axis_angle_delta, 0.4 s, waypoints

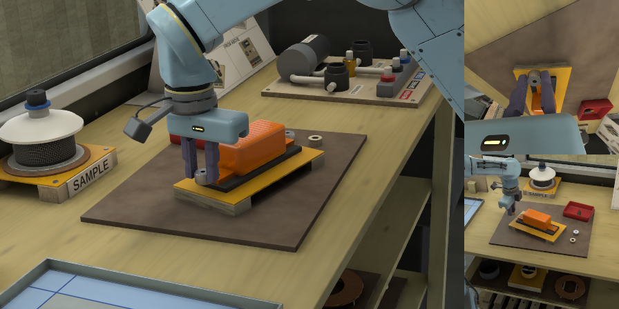R 562 -4 932, 1 0 -100, 100 -10 1, 22. Camera 96 807 1331, 42 -83 -38, -90 -43 -6

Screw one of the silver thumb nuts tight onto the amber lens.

position: 0.0 -3.9 2.3; rotation: -0.04 0.02 1.00 8.9; gripper: 1.7
